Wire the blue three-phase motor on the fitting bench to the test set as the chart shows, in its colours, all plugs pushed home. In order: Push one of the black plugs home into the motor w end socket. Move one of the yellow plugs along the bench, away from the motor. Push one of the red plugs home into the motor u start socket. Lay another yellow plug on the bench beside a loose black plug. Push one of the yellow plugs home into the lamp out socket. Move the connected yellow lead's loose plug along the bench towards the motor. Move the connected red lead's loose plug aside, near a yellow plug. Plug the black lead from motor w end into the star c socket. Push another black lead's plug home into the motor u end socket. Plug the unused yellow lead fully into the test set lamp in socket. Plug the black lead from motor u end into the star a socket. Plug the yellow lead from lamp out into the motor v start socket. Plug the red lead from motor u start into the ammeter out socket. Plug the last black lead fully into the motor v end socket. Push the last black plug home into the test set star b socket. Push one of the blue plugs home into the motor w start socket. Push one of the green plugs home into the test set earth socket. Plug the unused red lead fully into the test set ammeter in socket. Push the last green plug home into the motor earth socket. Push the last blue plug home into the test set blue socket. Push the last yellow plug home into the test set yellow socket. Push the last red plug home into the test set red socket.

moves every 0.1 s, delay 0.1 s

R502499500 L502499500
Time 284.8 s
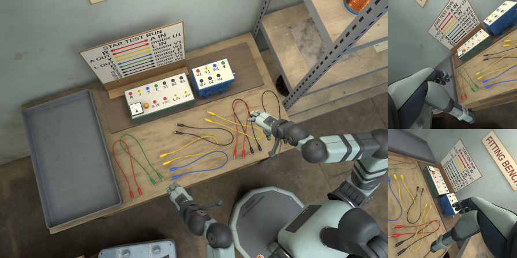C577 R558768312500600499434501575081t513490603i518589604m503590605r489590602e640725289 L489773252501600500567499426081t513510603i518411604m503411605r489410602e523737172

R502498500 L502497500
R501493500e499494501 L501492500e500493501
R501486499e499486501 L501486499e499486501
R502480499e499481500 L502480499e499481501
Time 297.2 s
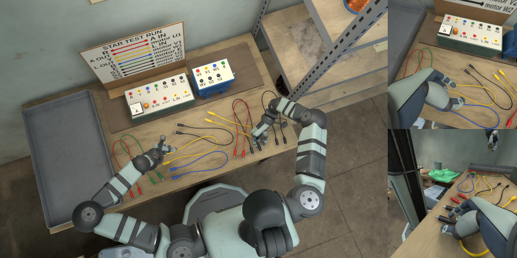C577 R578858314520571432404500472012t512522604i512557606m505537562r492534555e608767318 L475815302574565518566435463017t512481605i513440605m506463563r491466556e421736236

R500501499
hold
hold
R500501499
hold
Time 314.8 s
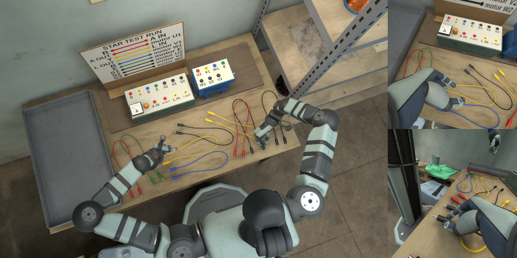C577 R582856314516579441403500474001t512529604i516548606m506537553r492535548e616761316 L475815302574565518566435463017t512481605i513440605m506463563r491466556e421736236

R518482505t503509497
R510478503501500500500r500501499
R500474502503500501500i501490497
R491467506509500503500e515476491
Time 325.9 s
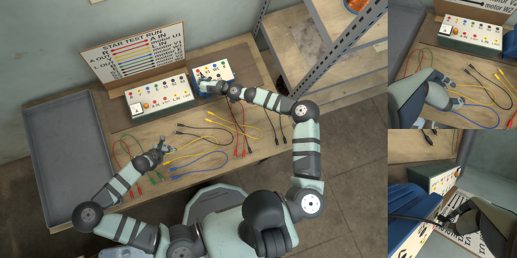C577 R508817381474554580405500469002t512529605i514548606m506538553r492536547e595750320 L475815302574565518566435463017t512481605i513440605m506463563r491466556e421736236

R501501498
hold
hold
hold
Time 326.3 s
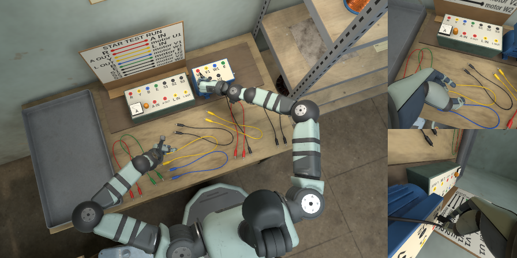C577 R508817380474554580405500469001t512529605i513548606m506538553r492536547e595750320 L475815302574565518566435463017t512481605i513440605m506463563r491466556e421736236

R502500499t503520492i504479491r500500501
R501498499499500500500t502510497i502490496m500499504r500499504
R498494502493500498500t501499499i500503498m499499508r500498506
R496490506487500496500t501495500i500507499m500499505r500499505
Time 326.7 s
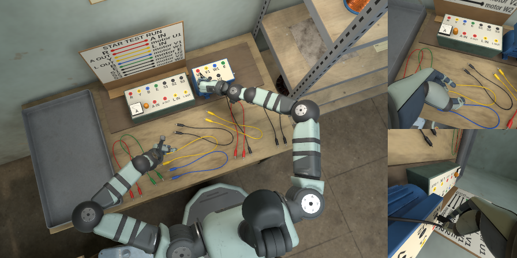C577 R508817380474556579405500469002t512528605i513548606m506537555r492535549e595750320 L475815302574565518566435463017t512481605i513440605m506463563r491466556e421736236

R495489506488500496500t500495500i499507499r500499505e487495500
R496491503493500497500i499506500m500500502
Ri500502500
R501497500t500500499r500500501
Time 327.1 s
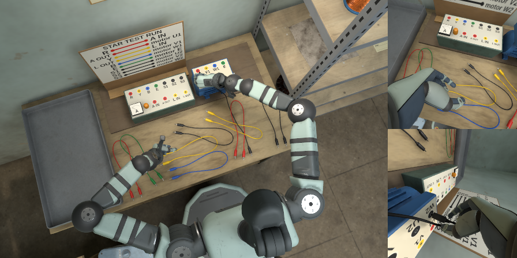C577 R506814383477568570405500469010t513523605i513555605m506536560r492534555e591747320 L475815302574565518566435463017t512481605i513440605m506463563r491466556e421736236

Rt500501500m500500502
Rt500505500i499498500
Ri500497500
Rt500505500i500497500
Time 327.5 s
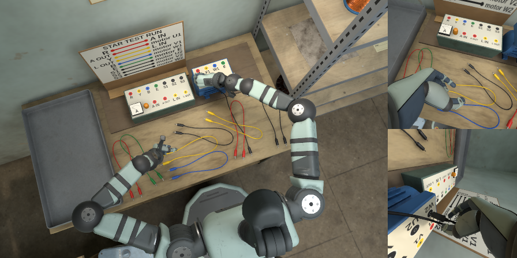C577 R506814383477568570405500469007t513526605i513555605m505536562r492534555e591747320 L475815302574565518566435463017t512481605i513440605m506463563r491466556e421736235

Rt500505500i500496500
Rt500505500i500496500
Rt500505500i500496500
Rt500505500i500496501
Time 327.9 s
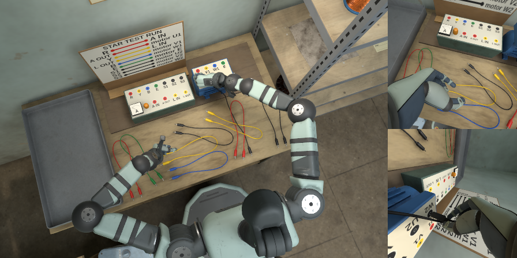C577 R506814383477568570405500469000t513531605i513550605m505536562r492534555e591747320 L475815302574565518566435463017t512481605i513440605m506463563r491466556e421736235

Rt500506499i500496500
Rt500506500i501494500
Rt500501500i501493499
Ri501494499
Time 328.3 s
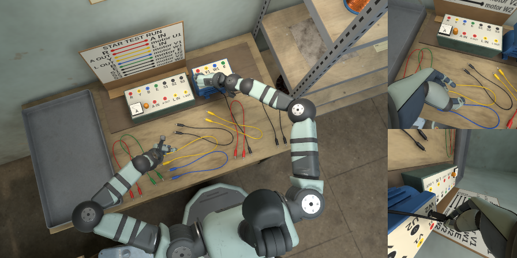C577 R506814383477568570405500469000t512534605i514546606m505536562r492534555e591747320 L475815302574565518566435463017t512481605i513440605m506463563r491466556e421736236

Ri501494498
Rt501509497i501495498m500500499
Rt501512497i501494498m500500497r500500498
hold
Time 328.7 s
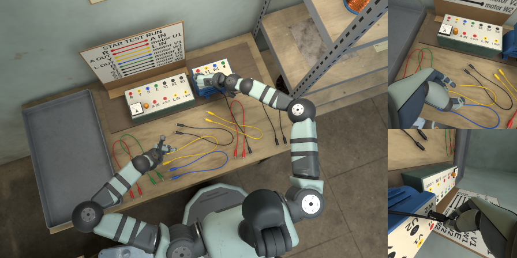C577 R506814383477568570405500469000t512534605i514541605m505536562r492534555e591747320 L475815302574565518566435463017t512481605i513440605m506463563r491466556e421736236

Rm500500497r500500497
Rm500500497
R501500499i501493497r500500498
R502501500t502510497i501492497m500500497r500500498
R503503501r500500498
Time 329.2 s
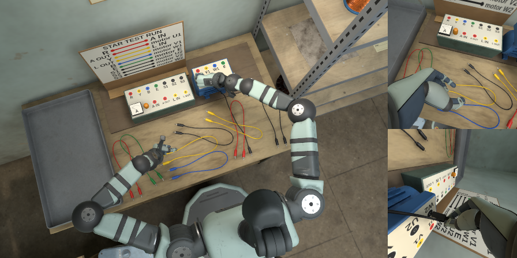C577 R506814383477568570405500469000t511536605i514543605m505537558r492534552e591747320 L475815302574565518566435463017t512481605i513440605m506463563r491466556e421736235

R503505501m500500498r500500498
R502508500t503511497i502491497m500501498r500501498
R502510500t504512496i502489496
R502509500t504513495i502487495m500501498r500501498
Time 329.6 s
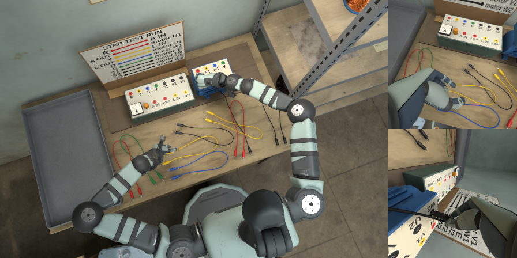C577 R507815383477568570405500469000t509537605i514544606m506537555r492534550e590748320 L475814302574565518566435463017t512481605i513440605m506463563r491466556e421736236

R504510500t504514495i502485494
Rt505515494i503484493
R505509499r500501499
R505509499
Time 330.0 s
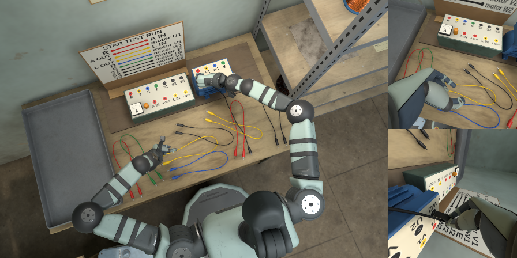C577 R507816384476567570405499469000t508538604i514543606m505538553r492535548e590749321 L475814301574565518566435463017t512481605i513440605m506463563r491466556e421736236

R505509499499500499500
hold
hold
hold
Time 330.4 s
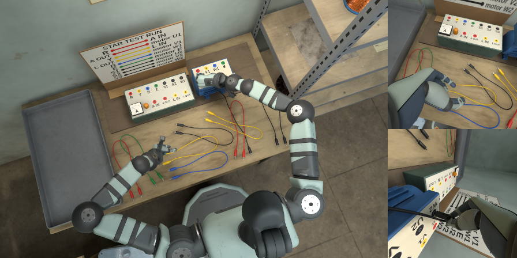C577 R507816384476567570405499469000t508539604i514543606m505538553r492536547e590749321 L475815302574565518566435463017t512481605i513440605m506463563r491466556e421736236

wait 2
R506509500
hold
R506509499
R506509499
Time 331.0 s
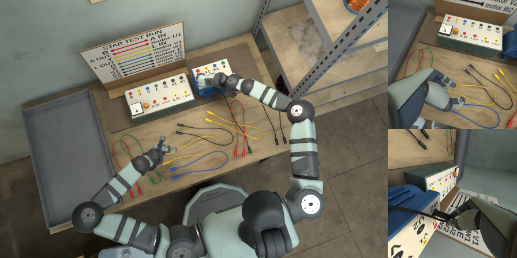C577 R507816384476567570405499469000t508540604i514543605m505538553r492536547e591749321 L475815302574565518566435463017t512481605i513440605m506463563r491466556e421736236

hold
hold
R504509499
hold
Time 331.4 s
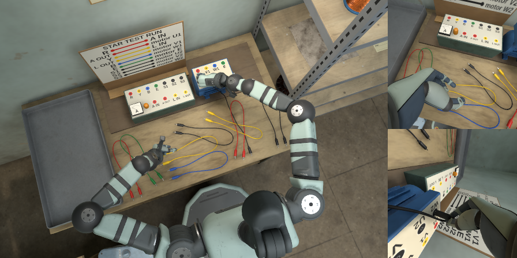C577 R507816384476567570405499469000t508540604i514543605m505538553r492536547e591749321 L475814302574565518566435463017t512481605i513440605m506463563r491466556e421736236

hold
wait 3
R503504499
R501500499
R501500499
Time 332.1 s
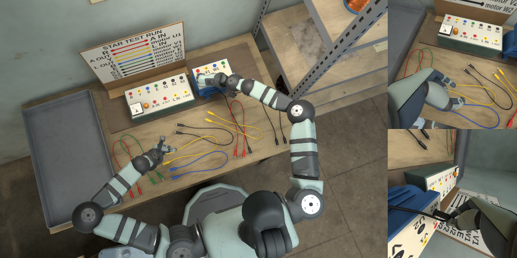C577 R507816384476568570405499469000t508540604i514543605m505538553r492536547e591749321 L475815302574565518566435463017t512481605i513440605m506463563r491466556e421736236

hold
hold
hold
Rt506506498i501491497m500500501r500499502
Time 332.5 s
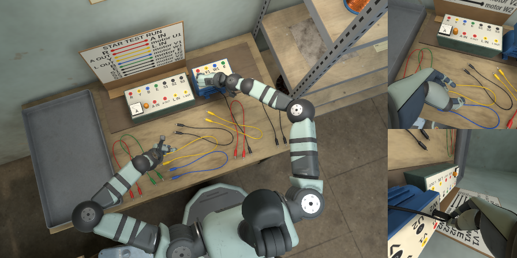C577 R507816384477568569405500469000t508540603i515543605m505538553r492536547e591748320 L475815302574565518566435463017t512481605i513440605m506463563r491466556e421736236

Rt505493501i499504500m500500504r500499504
Rt505485501i498512500m500497507r500498508
Rt505485500i498515500m500499507r500498506
Rt503489500i499515498m500500506r500499504
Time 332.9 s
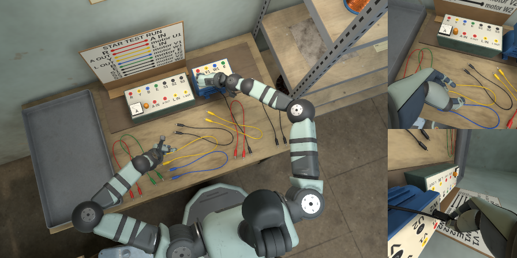C577 R507816384477568569405500469000t510534604i514545606m505537557r492535551e591748320 L475814302574565518566435463017t512481605i513440605m506463563r491466556e421736235

Ri499507499m500500502
Rt500498500i500501500m500500502
Ri500498501
Rm499501502
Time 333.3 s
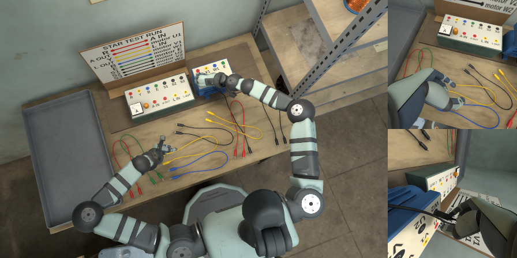C577 R508816384477568569405500469011t513523604i512558605m506536562r492534555e591748320 L475815302574565518566435463017t512481605i513440605m506463563r491466556e421736236

Ri500498500
hold
hold
R500498497
R500497496
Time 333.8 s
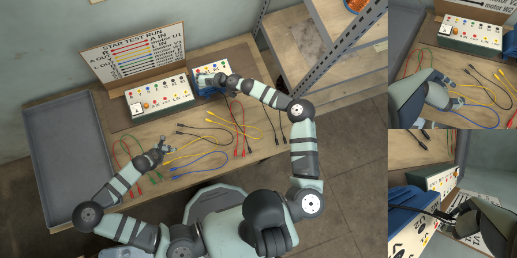C577 R507816384477568569405500469011t513523604i513556605m505537563r492534555e591748320 L475815302574565518566435463017t512481605i513440605m506463563r491466556e421736236

R500495495
R500495493m500500499
R501496494
R501497496
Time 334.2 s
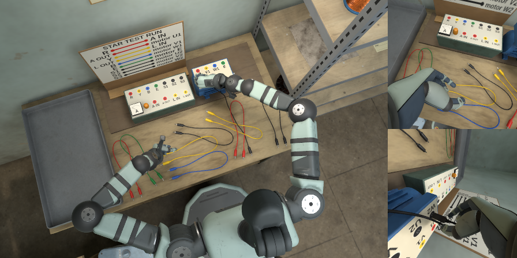C577 R507815382477568569405500469011t513523604i513555605m505537563r492534555e591747320 L475815302574565518566435463017t512481605i513440605m506463563r491466556e421736235

hold
hold
R501499499
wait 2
R500500502t500501500
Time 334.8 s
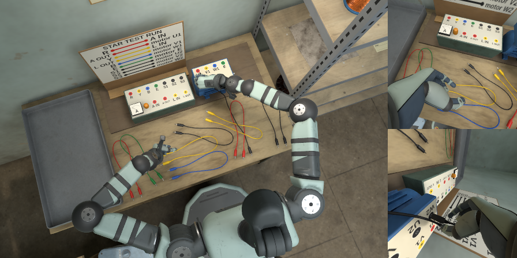C577 R507814381477568569405500469011t513523604i513555605m505537562r492534555e592746320 L475815302574565518566435463017t512481605i513440605m506463563r491466556e421736235

R498500504t500502500i500497500
Rt500507499i501492498m500500498r500500499
Rt500501500i500498500m501500500r500500501
R501500499t500503500i500497500m500500501
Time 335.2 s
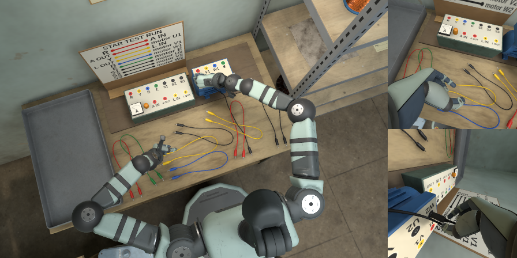C577 R506814383477568569405500469005t513527604i513551604m505537561r492534555e590747320 L475815302574565518566435463017t512481605i513440605m506463563r491466556e421736236

Rt500502501r500500501
Ri500497501
Rt500503500i501496500
Rt500505500i501495500
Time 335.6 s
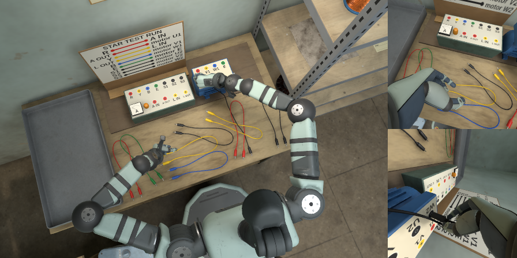C577 R506814383477568569405500469002t513528605i513549606m505537563r492534556e590747320 L475815302574565518566435463017t512481605i513440605m506463563r491466556e421736235

Rt500505500i501494500
Rt500505500i500495500
Rt500501500i500495499
Ri501494498
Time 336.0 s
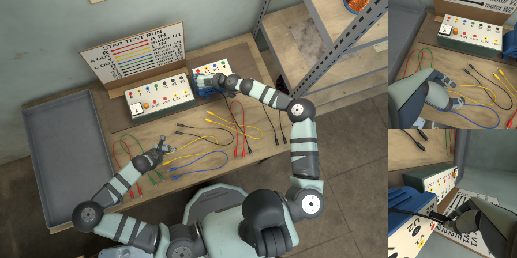C577 R506814383477568569405500469000t512532605i514544606m505537563r492534556e590747320 L475815302574565518566435463017t512481605i513440605m506463563r491466556e421736236

Rt501507498i501495498m500500499r500500499
Rt501512497i501492497m500500497r500500497
Ri501494498
Rm500500497
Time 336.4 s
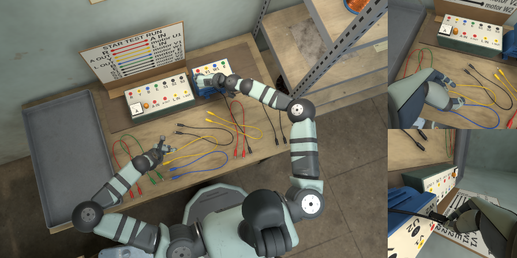C577 R506814383477568569405500469000t512532605i515539604m505537561r492534554e590747320 L475815302574565518566435463017t512481605i513440605m506463563r491466556e421736236

Rm500500497r500500498
Rr500500498
R500500499m501500497r500500498
R500501499
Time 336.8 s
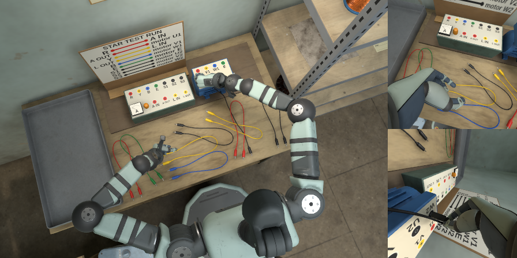C577 R506814383477568569405500469000t512533605i515540605m505537557r492534552e590747320 L475815302574565518566435463017t512481605i513440605m506463563r491466556e421736236

R500503499m500500498r500501498
R501506500t501511497i501493497
R502508500t502512496i502491496m500500498r500501498
R502510500t503514496i502490496m500501498r500501498
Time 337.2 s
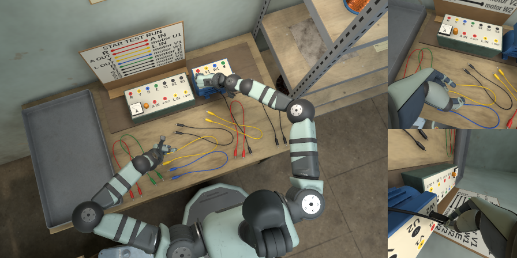C577 R506815383477568570405499469000t510534605i515540605m505537555r492535549e590748320 L475814302574565518566435463017t512481605i513440605m506463563r491466556e421736236

R503509500t503514495i501488495
R504510498t504515495i499487494
R506509498t504515494i498485493m500500499r500501499
hold
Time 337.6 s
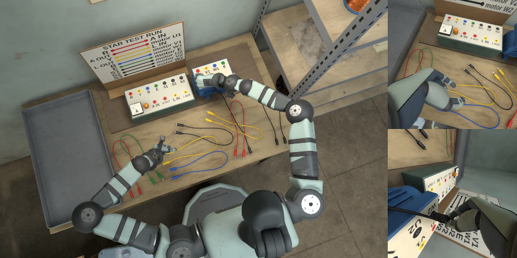C577 R506816383476567570405499468000t508536604i515541605m505538553r492535548e589749321 L475815302574565518566435463017t512481605i513440605m506463563r491466556e421736236

R505508499
hold
hold
hold
hold
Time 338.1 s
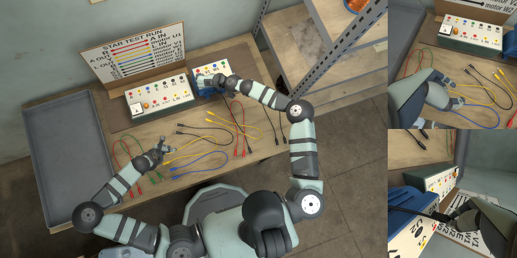C577 R506816383476567570405499468000t507538603i515540605m505538553r492536547e590749321 L475815302574565518566435463017t512481605i513440605m506463563r491466556e421736236

R504507499
R504508500
R505508501
hold
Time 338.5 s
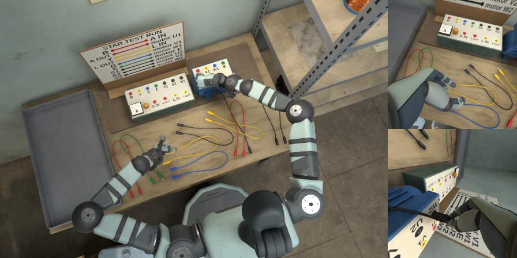C577 R506816384476567570405499468000t507539603i515540605m505538553r492536547e590749321 L475815302574565518566435463017t512481605i513440605m506463563r491466556e421736236

R505509500
R505510500
hold
R505509499
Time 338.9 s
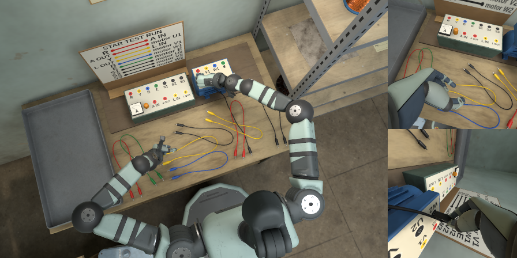C577 R506816384476567570405499468000t507539603i515540605m505538553r492536547e590749321 L475814302574565518566435463017t512481605i513440605m506463563r491466556e421736236

hold
hold
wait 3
R503504499
R501500499
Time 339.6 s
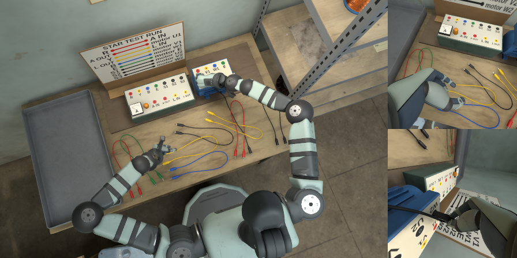C577 R506816384476567570405499468000t507539603i515540605m505538553r492536547e590749321 L475815302574565518566435463017t512481605i513440605m506463563r491466556e421736236

R501499499
hold
hold
hold
